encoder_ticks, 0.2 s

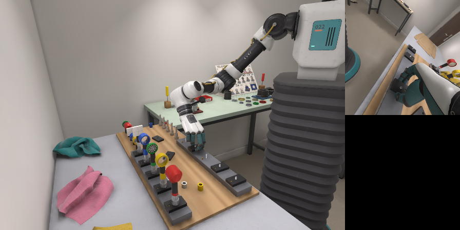R joints 9 39 88 71 -79 -62, 425 -374 52, 0 0 -100, 50 86 0, 29, tips 15 22 124, 24 65 126, 6 66 125, -10 43 56, -22 42 51. Torso joints 442. Base. Camera 1088 -24 459, -77 -54 -34, -56 83 -4
2149,2494,3050,2860,1146,1342,29,15,22,124,24,65,126,6,66,125,-10,43,56,-22,42,51,442,0,0,2048

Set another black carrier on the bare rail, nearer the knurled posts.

2149,2490,3047,2857,1148,1338,14,16,38,122,23,57,124,6,59,122,-11,42,56,-22,42,51,442,0,0,2048
